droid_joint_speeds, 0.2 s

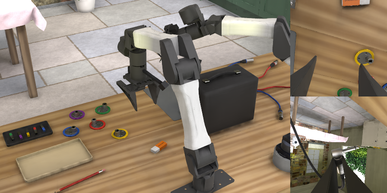R joints 37 48 45 23 91 -18, 602 84 178, 73 51 -45, -66 70 -28, 13. L joints 1 23 78 78 90 1, 397 294 116, 2 0 -100, 0 100 0, 75. Camera -696 940 924, 73 -43 -52, -52 -85 -2

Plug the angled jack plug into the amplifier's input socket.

[0.15, -0.01, 0.14, -0.55, 0.03, -1.09, 0.96, 0.00, 0.00, 0.00, 0.00, 0.00, 0.00, 0.00]
